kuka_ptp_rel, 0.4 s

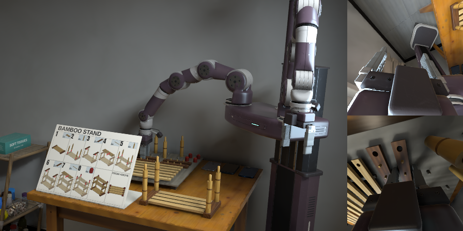R joints 55 76 25 43 0 36 -10, 345 -590 40, 0 0 -100, -70 -71 0, 40. L joints 51 0 14 143 0 22 -51, 193 352 333, 1 1 -100, 1 -100 -1, 94. Torso joints 846. Base. Camera 1201 1410 695, -44 -87 -19, -89 44 5

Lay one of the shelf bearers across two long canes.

R: PTP_REL {A1 0.04, A2 0.03, A3 -0.09, A4 -0.05, A5 0.01, A6 0.15, A7 -0.05}
R: GRIP(0.0)
